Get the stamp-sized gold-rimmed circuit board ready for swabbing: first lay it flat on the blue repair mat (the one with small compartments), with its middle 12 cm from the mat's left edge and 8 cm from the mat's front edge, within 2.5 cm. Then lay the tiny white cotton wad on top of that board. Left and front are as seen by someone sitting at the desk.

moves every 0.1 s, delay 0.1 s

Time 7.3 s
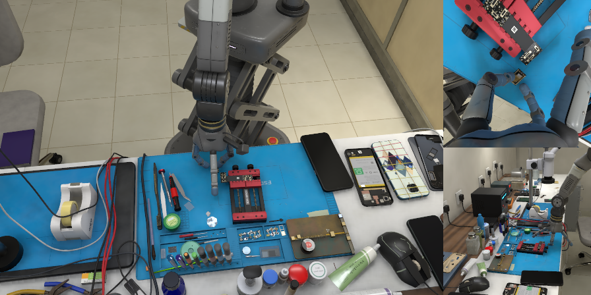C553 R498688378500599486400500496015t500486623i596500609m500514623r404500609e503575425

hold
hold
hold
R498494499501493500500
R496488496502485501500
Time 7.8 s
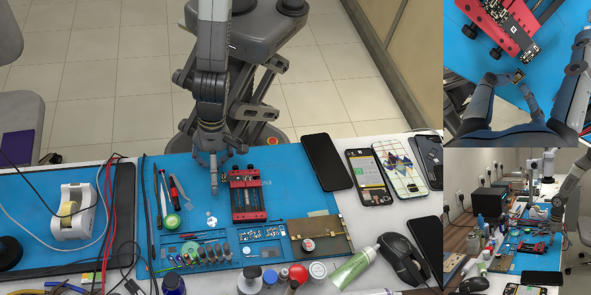C553 R498687378501599486400500495016t500485623i596500609m500515623r404500609e503574425

R494489494502482502500
R493494493502482502500
R493498492502482501500
R493499492502481501500t500500499
R493498492502482501500
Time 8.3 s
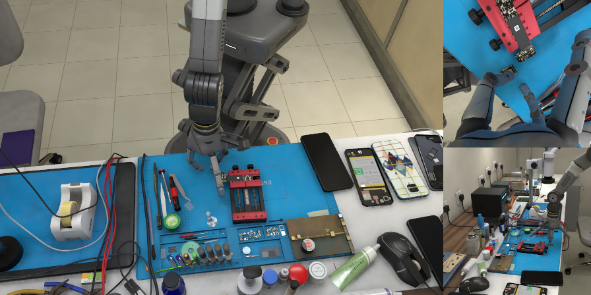C553 R494684374502600491407499463017t500485624i596500609m500515623r404500609e501577424

R493498493502482502500
R493499493502482502500
R494499493502482501500
R493498492502482501500
R493499491502481502500
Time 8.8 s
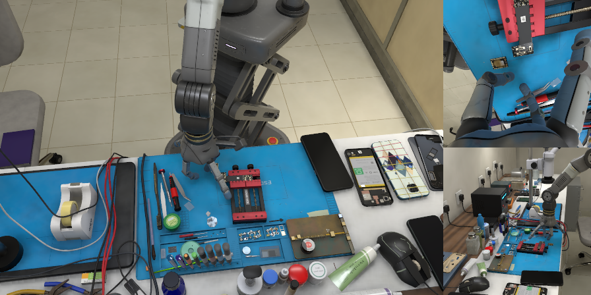C553 R491684370502600496425499433017t500485623i596500609m500515623r404500609e499582422

R492499490502481502500
R491499488502483501500
R488499486502489501500
R487499485501495501500
R490502489500498500500
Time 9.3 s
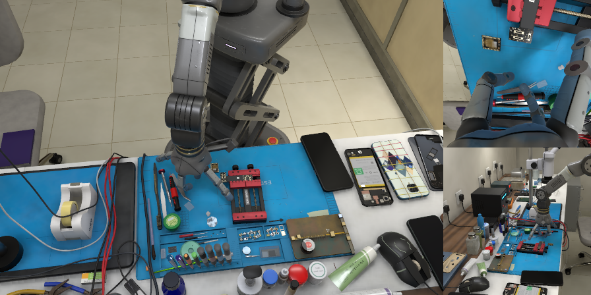C553 R486684364500600500446500416017t500485623i596500609m500515623r404500609e498589420

R495506494
R498507498
R499505500
R500502501
hold
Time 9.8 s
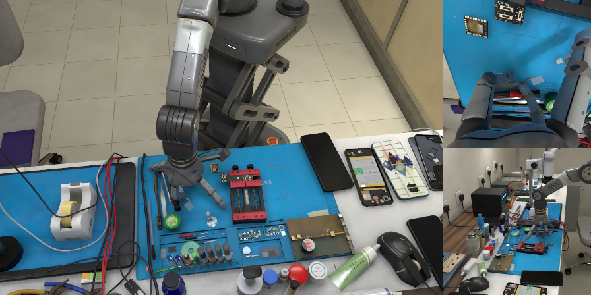C553 R483687360500600500448500415016t500485623i596500609m500514623r404500609e497597419

hold
R500500502
R500499502
R500498502m500502501
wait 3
R501492503500508500500
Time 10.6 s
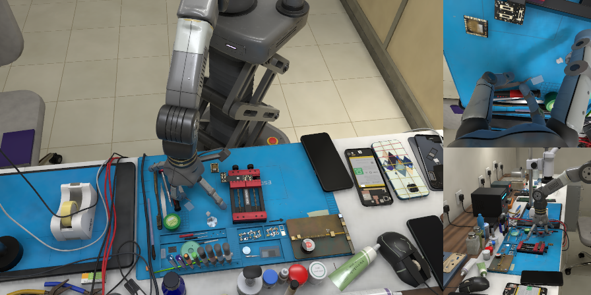C553 R483687360500600500448500415016t500485623i596500609m500514623r404500609e497596419

R503485504500515500500
R504485505500518500500
R505489507500518500500
R506494508500518500500m500500499
R507497509500519500500
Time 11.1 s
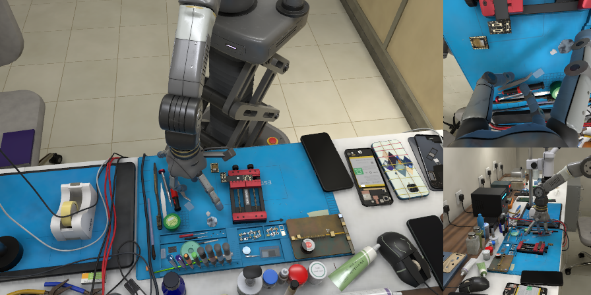C553 R485682362500600500426500432017t500485623i596500609m500515624r404500609e497590420

R507498510500519500500m500499500
R507499510499518500500
R507499510500518500500
R508499510500519500500
R508499510500519500500
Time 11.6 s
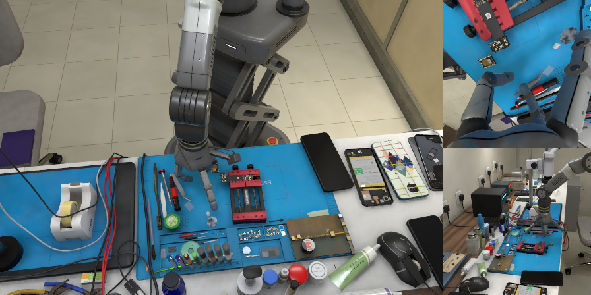C553 R489682367500600500408500462016t500485623i596500609m500515623r404500609e499585421

R509498511500518500500
R510498513500518500500
R511499515500517500500
R512501516500511500500
R512504515
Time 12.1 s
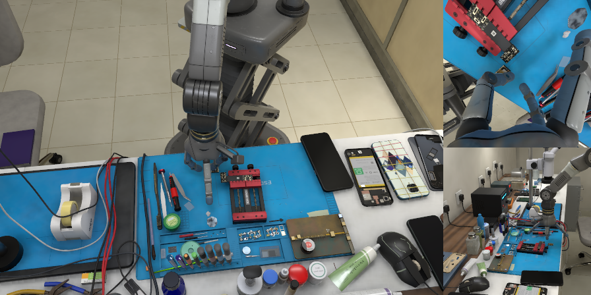C553 R495682373500600500400500493016t500485623i596500609m500514623r404500609e502579423

R508508510500501500500
R503509504
R501508502
R500506502
R500503501
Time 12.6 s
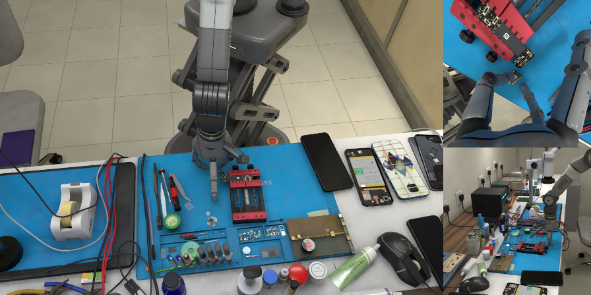C553 R498687376500600500400500495016t500485623i596500609m500514623r404500609e504579422

hold
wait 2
Rt500504501m500494500
hold
Rt500505500
Rt500506499m500494499
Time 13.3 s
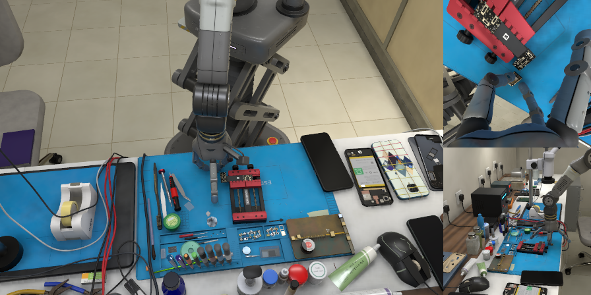C553 R498687376500600500400500495011t500487624i596500609m500511624r404500609e504580422

Rt500506499m500494499
Rt500501499m500498499
Rt500505498i499500501m500492496r501500501
Rt500505497i495500504m500491495r505500504
hold
